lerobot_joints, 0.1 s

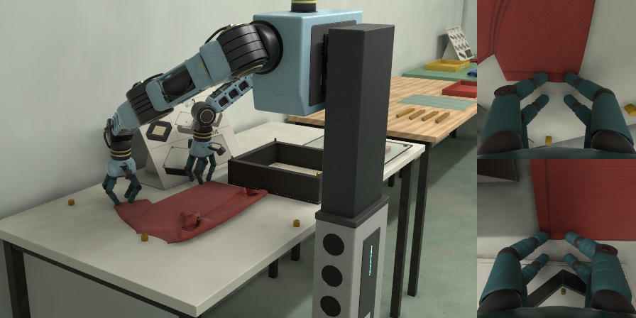R joints 73 25 -115 74 78 -53 -33, 501 -145 818, 8 0 -100, -1 100 0, 23, tips 19 -19 131, 19 20 131, -19 20 131, -19 -19 131. L joints 60 15 -87 45 72 -60 -86, 577 138 818, 10 -6 -99, 49 87 0, 23, tips 19 19 131, 19 -20 131, -19 -19 131, -19 19 131. Torso joints 811. Base. Camera -655 1277 1446, 55 -78 -30, -82 -58 0
{"right_j1.pos": 73.4, "right_j2.pos": 25.2, "right_j3.pos": -115.2, "right_j4.pos": 74.0, "right_j5.pos": 77.7, "right_j6.pos": -52.8, "right_j7.pos": -33.2, "right_grip.pos": 20, "right_thumb_x.pos": 18.5, "right_thumb_y.pos": -19.0, "right_thumb_z.pos": 131.3, "right_index_x.pos": 18.6, "right_index_y.pos": 19.7, "right_index_z.pos": 131.4, "right_middle_x.pos": -18.6, "right_middle_y.pos": 19.6, "right_middle_z.pos": 130.9, "right_ring_x.pos": -18.6, "right_ring_y.pos": -19.5, "right_ring_z.pos": 130.8, "left_j1.pos": 60.3, "left_j2.pos": 14.7, "left_j3.pos": -86.9, "left_j4.pos": 44.8, "left_j5.pos": 71.7, "left_j6.pos": -59.8, "left_j7.pos": -86.2, "left_grip.pos": 20, "left_thumb_x.pos": 18.6, "left_thumb_y.pos": 18.8, "left_thumb_z.pos": 131.4, "left_index_x.pos": 18.6, "left_index_y.pos": -20.0, "left_index_z.pos": 131.0, "left_middle_x.pos": -18.6, "left_middle_y.pos": -19.2, "left_middle_z.pos": 131.2, "left_ring_x.pos": -18.6, "left_ring_y.pos": 19.3, "left_ring_z.pos": 131.1, "t1.pos": 810.9, "forward.pos": 0.0, "left.pos": 0.0, "turn_left.pos": 0.0}

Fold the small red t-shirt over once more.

{"right_j1.pos": 73.1, "right_j2.pos": 24.5, "right_j3.pos": -115.1, "right_j4.pos": 73.5, "right_j5.pos": 77.4, "right_j6.pos": -52.7, "right_j7.pos": -32.7, "right_grip.pos": 11, "right_thumb_x.pos": 18.5, "right_thumb_y.pos": -13.6, "right_thumb_z.pos": 131.3, "right_index_x.pos": 18.6, "right_index_y.pos": 13.8, "right_index_z.pos": 131.4, "right_middle_x.pos": -18.6, "right_middle_y.pos": 15.7, "right_middle_z.pos": 130.9, "right_ring_x.pos": -18.6, "right_ring_y.pos": -15.5, "right_ring_z.pos": 130.8, "left_j1.pos": 60.0, "left_j2.pos": 14.5, "left_j3.pos": -87.0, "left_j4.pos": 44.9, "left_j5.pos": 71.5, "left_j6.pos": -59.5, "left_j7.pos": -85.7, "left_grip.pos": 12, "left_thumb_x.pos": 18.6, "left_thumb_y.pos": 13.1, "left_thumb_z.pos": 131.4, "left_index_x.pos": 18.6, "left_index_y.pos": -15.2, "left_index_z.pos": 131.0, "left_middle_x.pos": -18.6, "left_middle_y.pos": -14.3, "left_middle_z.pos": 131.2, "left_ring_x.pos": -18.6, "left_ring_y.pos": 14.4, "left_ring_z.pos": 131.1, "t1.pos": 810.3, "forward.pos": 0.0, "left.pos": 0.0, "turn_left.pos": 0.0}
